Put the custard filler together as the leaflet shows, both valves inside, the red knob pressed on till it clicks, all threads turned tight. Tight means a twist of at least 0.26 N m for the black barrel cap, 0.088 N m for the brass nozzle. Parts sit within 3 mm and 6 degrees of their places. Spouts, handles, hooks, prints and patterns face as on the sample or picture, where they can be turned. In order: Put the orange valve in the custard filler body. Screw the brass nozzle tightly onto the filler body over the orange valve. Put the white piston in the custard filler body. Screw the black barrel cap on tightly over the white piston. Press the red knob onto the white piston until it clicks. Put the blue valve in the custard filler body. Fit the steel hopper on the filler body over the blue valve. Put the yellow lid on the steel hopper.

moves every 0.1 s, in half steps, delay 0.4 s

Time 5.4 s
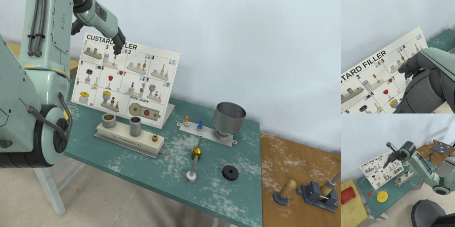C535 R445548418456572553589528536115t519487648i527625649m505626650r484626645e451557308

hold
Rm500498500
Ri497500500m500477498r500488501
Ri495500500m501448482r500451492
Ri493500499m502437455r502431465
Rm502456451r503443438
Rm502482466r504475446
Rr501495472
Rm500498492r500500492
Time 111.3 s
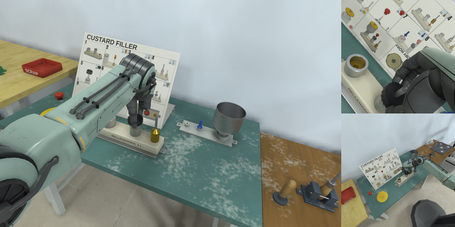C535 R483605387500600500512500599045t518522648i531587650m508586649r487551568e455546276

R498500500500550498500
R498500500500550498500
R498500500500552498500
R498500500500556500500
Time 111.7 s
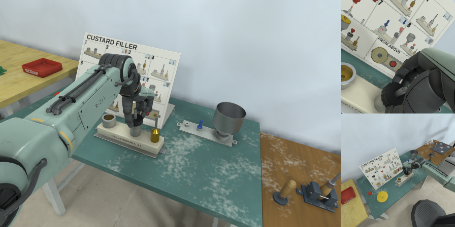C535 R483605387499600500547500588045t519522648i531587650m508586649r487551568e455546274

R498500500498560500500
R498500500498560500500
R498500502498556498500
R498500502498550498500
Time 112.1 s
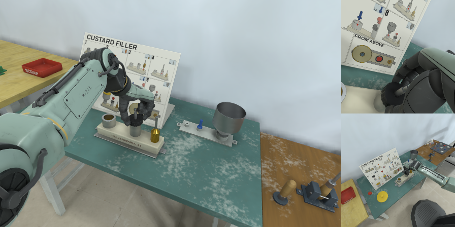C535 R483605387500600501575500567045t519522648i531587650m508586649r487551568e455546277

R498500502500548500500
R498500502500548500500
R498500502498548500500
R498500502498550500500
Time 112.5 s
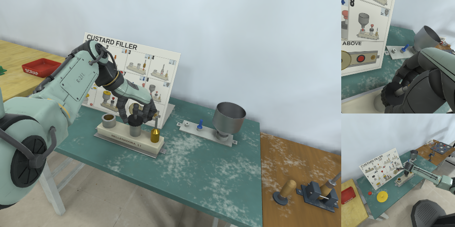C535 R483605387500600500597500524045t520522648i531587650m508586649r487551568e455545289

R498500500498550500500
R498500500498550500500
R500500500498550500500t508533492m499483495
R500500498498548500500
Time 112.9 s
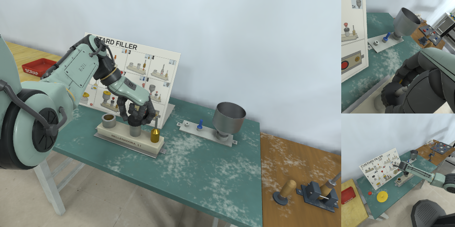C535 R483605387500600501600500492045t518522648i531587650m508587649r487551568e454543297

R500500498498540500500
R497500496498530502500
R497500494498518500500
R497500494498508500500t508532492m499481494
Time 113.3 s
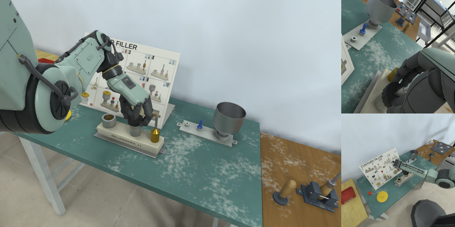C535 R483605388501600501588500453045t518523648i532586650m509588650r487551568e454539312

hold
hold
R500498498500500500500
Rt509533492m498481494
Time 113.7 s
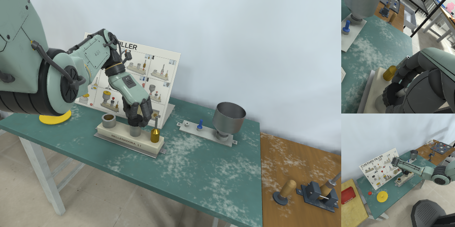C535 R483605388501600500581499441044t518523648i532585650m509588650r487551568e455537317

hold
R498500498
R500500498500500500500
hold
hold
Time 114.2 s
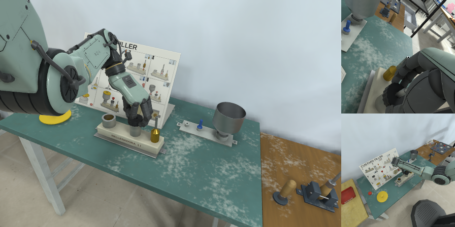C535 R483605388501600500581500442044t519523649i532585650m508588650r487551568e455537317

hold
R497500496500504500500t505524495i498490498m499487496
R495500495t502507499i499497499m500496499
R495500495498500500500t500499500i500501500m500501500
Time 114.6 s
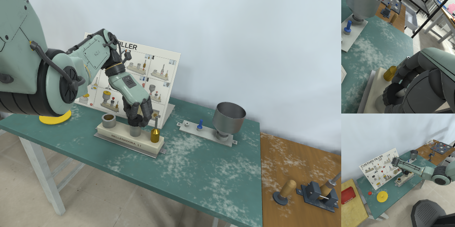C535 R483605388501600500582500443044t520523649i531585649m508588650r487551568e455537316

R495496495498494500500
R497490496500482500500
R498484498500466500500t499500500i499500500m500501500
R500488500500448500500t499497500i500502500m500503500
R500496500500434502500t499494500i499506500m500506500r500499504
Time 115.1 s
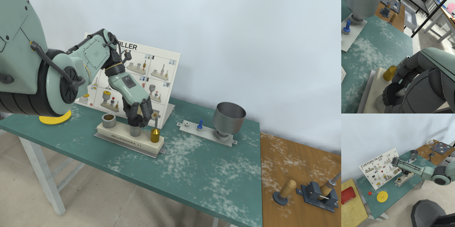C535 R483605387501600500582499443048t521521649i532587650m508590650r487551568e455537316

R500500500500428500500t500496500i499508500r500499506
R500500500502428500500t500499500i499505500m500502500r500499506
R500500500502428500500i500501500r500499506
R502500500502430500500t500504500i500498500m500498500r500498506
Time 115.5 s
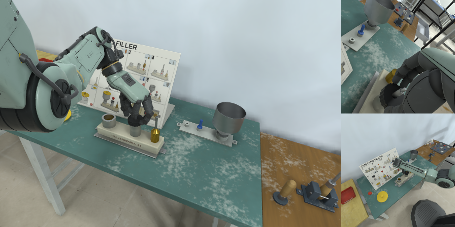C535 R483602387500600500594500465051t520520649i531589650m508591650r487551568e454540308

R502506500502442500500t500506500i500495500m500494500r500499505
R500512500502456500500i500495500
R500512502502472500500t500505500i500495500m500494500
R500510500502484500500t500499500i500495500m500494500
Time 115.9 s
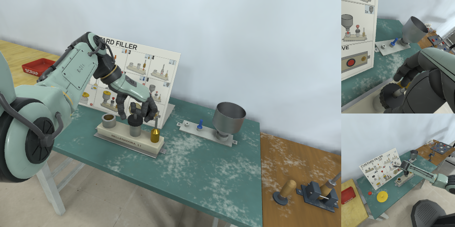C535 R483602387500600499597500526059t520517649i531595650m508595650r487549576e455545288

R500504500502492500500i500495500m500500499
Rt500506499i500498500m500497499
Rt501520496i499493498m500491497r500500497
Rt502531493i499487497m500485496r500500496
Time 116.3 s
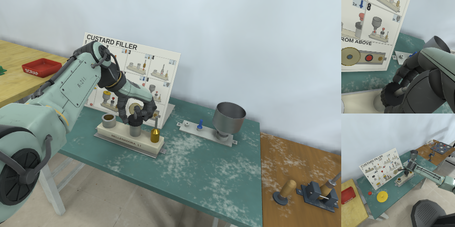C535 R483604387500600500585500553049t520521649i531589650m508589650r487549580e455546281

Rt502534491i498485496m500484495
R500500500498506500500i498484497m499483495r500500497
R500500500498514500500r500500497
R500502500500530500500r500500497
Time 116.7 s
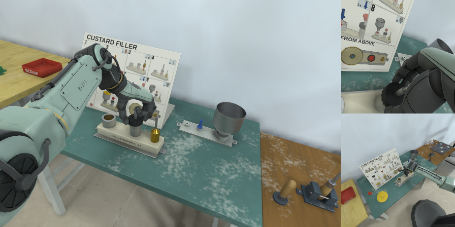C535 R483605387500600500584500555047t520522649i531588650m508588650r487549579e455546281

R502502498500546500500r500501497
R502502498500554500500t507533491m500482494r500501497
R501502496498556500500
R501500496498544500500t512533491r500501497
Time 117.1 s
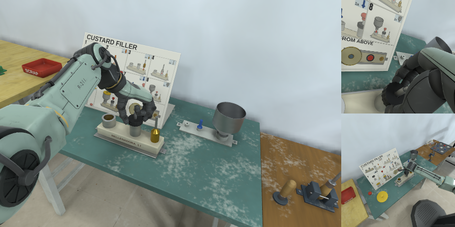C535 R483605387500600500588500548045t518523648i531587650m508588650r487549574e455545284

R500500498500492500500
Rt516533491i497485496r500501498
R500498502
Rt511532492i497482496r500501499
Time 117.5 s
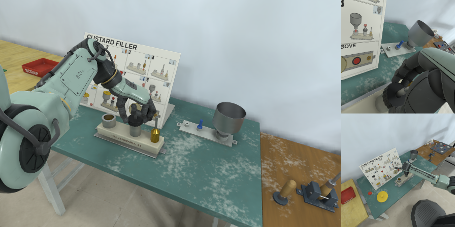C535 R483605388500600501599499512044t511524648i532586650m509588650r487550571e454544294

hold
R500502502500500500500t512533491m499483495
hold
hold
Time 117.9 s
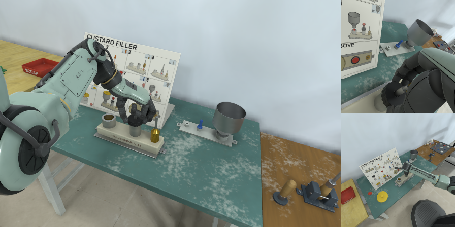C535 R483605387500600501598500520044t516524648i532588650m509587650r487551568e454545290

hold
R499500504t511529493i498485497m499486496
R499498506t505512498i499494499m500494498
Rt500499500i499500500m501500500
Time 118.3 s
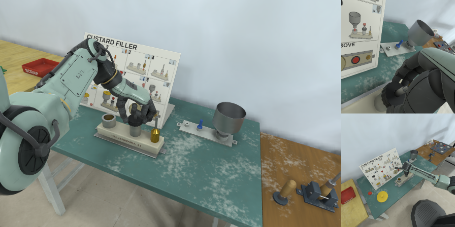C535 R483605387500600501598500521044t517524648i531588650m508587650r487552568e454545290

Ri500501500
R499498504502500500500t501500500m500501500
R498496502t501500500i500501500
R498484500500498500500t501499500i500502500m500502500
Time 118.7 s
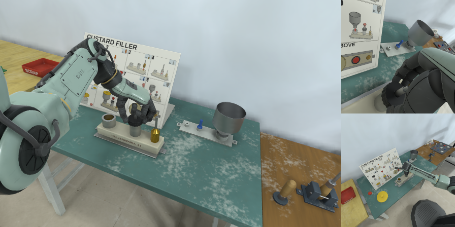C535 R483605387500600500598500521045t516523648i531588650m508587650r487552568e454545290

R496472501500494500500t502495500i500506500m500505500r500499502
R486458515500484500500t503495500m500506499r500498506
R475450531500474498500t503498500i500503499m500503499r500499506
R455448544500468498500i499500500r500499507
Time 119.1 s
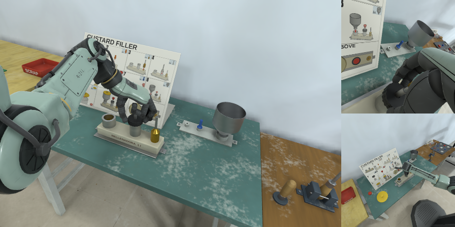C535 R483605388500600501598499521050t516521648i531589650m508590650r487552568e454545290

R436452552500466500500i500499500m500499500r500499506
R424456552500466502500t500501500
R419458546498464502500r500499503
R418460542500464500500
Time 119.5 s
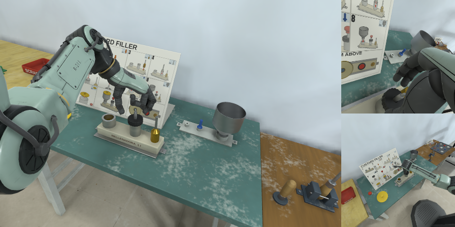C535 R478594392501600501593499536059t519517648i531595650m508595649r487550574e454544292

R418460542500466500500
R420462540500468502500
R427466537500470502500
R442472530500476502500
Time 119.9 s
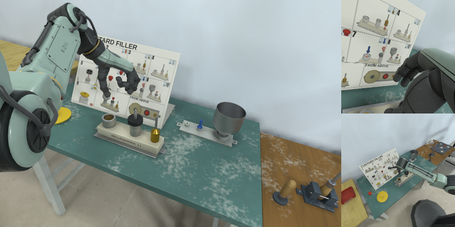C535 R461584403501600501580499560057t519518648i531594650m508594649r487548579e451543298

R459480521500482502500
R479490510500490502500
hold
R500498500
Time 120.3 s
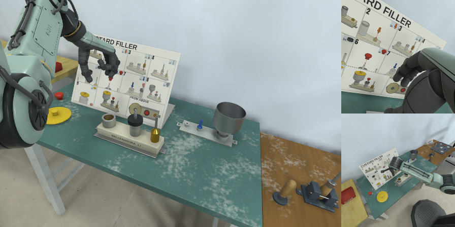C535 R444577412501600501564499577057t519518648i531594650m508594649r487548580e447541305

hold
R500500500
R502508500e500506500
R502518500e500518500
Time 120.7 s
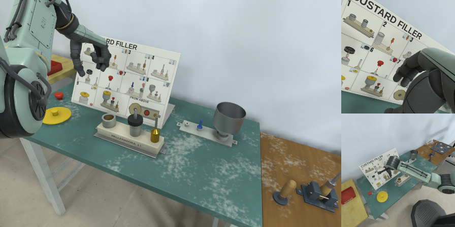C535 R440575414500600501559500581057t519518648i531594650m508594649r487548580e446541306

R500528500e500530500
R500538500e500538500
R500548500e500542498
R500552500e500542498
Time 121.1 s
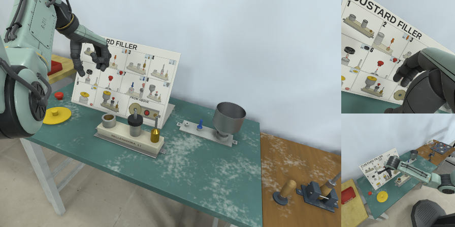C535 R440575414500600501559500581057t519518648i531594650m508594649r487548580e447541306

R500544500e500540500
R500540500e500540500
R500538500e500540500
R500540500e500540500
